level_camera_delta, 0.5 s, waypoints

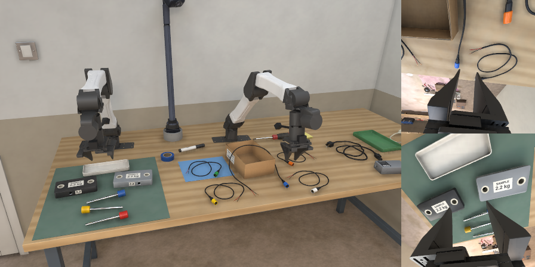R -380 572 1053, 2 100 4, 99 -2 11, 75. L 356 595 1086, 4 98 -18, 98 -1 18, 34. Camera 692, 0 41 91, 100 0 0

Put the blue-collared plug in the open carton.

L476526460499496501497
